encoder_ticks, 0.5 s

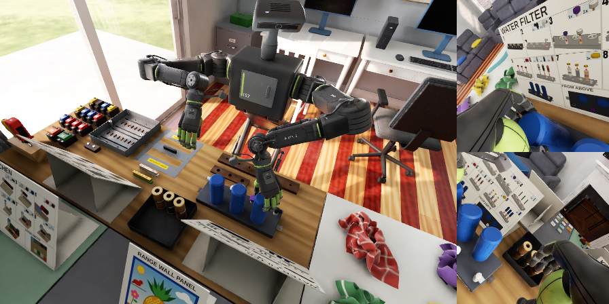R joints 93 48 -79 128 -114 83 -114, 428 -118 268, 0 0 -100, 97 26 0, 53, tips 15 13 124, 21 81 125, 4 80 125, -12 81 122, -28 83 109. L joints 112 31 -125 109 70 -84 130, 495 203 169, 0 -1 -100, -62 -78 0, 51, tips 16 -13 124, 21 -79 125, 4 -80 125, -12 -73 122, -28 -76 109. Torso joints 361. Base. Camera 966 264 891, -63 -28 -72, -45 89 5
3108,2592,1144,3510,748,2998,748,53,15,13,124,21,81,125,4,80,125,-12,81,122,-28,83,109,3327,2404,621,3288,2850,1092,3525,51,16,-13,124,21,-79,125,4,-80,125,-12,-73,122,-28,-76,109,361,0,0,2048

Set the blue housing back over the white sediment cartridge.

3110,2590,1144,3507,750,2998,746,53,15,13,124,21,81,125,4,81,125,-12,81,122,-28,82,109,3362,2639,577,3384,2702,1517,2844,36,17,-53,113,20,-57,120,5,-67,121,-12,-72,122,-28,-76,109,361,0,0,2048
